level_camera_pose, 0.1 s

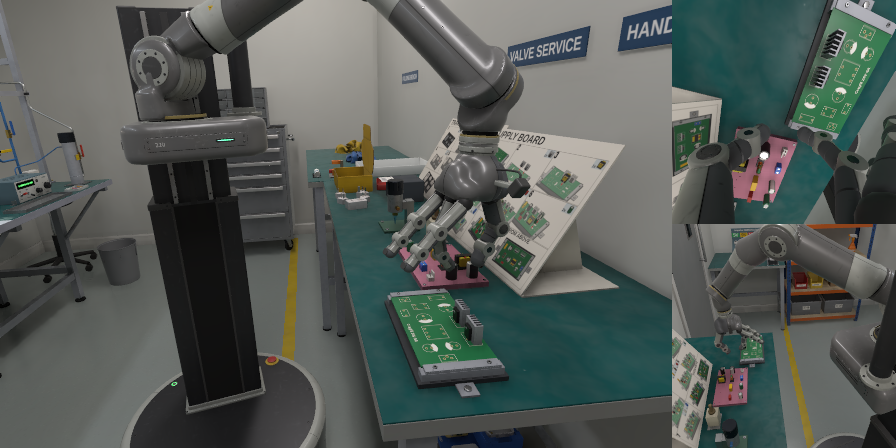R 207 267 606, -7 100 -2, -94 -7 -33, 36, tips 0 -31 176, 30 124 157, 0 29 178, -30 125 157. Base. Camera 1159, -1 31 95, 100 4 0
R552567401493600498406493467036t500500500i500500500m500500500r500500500 B500500500

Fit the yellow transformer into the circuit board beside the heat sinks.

R556567415494600497412494453036i500500501
